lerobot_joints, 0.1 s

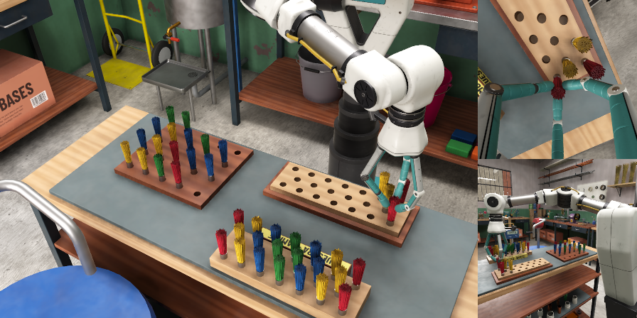R joints 115 -11 -113 55 -58 79 124, 550 231 947, -1 3 -100, -43 90 3, 13, tips 0 -12 197, 12 7 197, -11 7 198. Torso joints 280. Base. Camera 1303 336 1659, -66 -40 -63, -47 88 -6
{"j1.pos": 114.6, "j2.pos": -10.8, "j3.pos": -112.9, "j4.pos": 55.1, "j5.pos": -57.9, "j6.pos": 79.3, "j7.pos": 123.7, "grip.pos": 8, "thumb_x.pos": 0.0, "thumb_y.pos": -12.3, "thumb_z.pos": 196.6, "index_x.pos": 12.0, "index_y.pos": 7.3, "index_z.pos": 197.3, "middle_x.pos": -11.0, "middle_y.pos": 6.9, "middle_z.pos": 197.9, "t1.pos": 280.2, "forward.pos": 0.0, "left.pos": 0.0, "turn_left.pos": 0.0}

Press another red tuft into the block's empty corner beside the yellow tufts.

{"j1.pos": 115.8, "j2.pos": -11.0, "j3.pos": -113.9, "j4.pos": 55.5, "j5.pos": -56.5, "j6.pos": 79.2, "j7.pos": 123.4, "grip.pos": 8, "thumb_x.pos": 0.0, "thumb_y.pos": -13.3, "thumb_z.pos": 196.6, "index_x.pos": 13.0, "index_y.pos": 7.3, "index_z.pos": 197.3, "middle_x.pos": -12.0, "middle_y.pos": 6.9, "middle_z.pos": 197.9, "t1.pos": 277.3, "forward.pos": 0.1, "left.pos": 0.1, "turn_left.pos": 0.0}
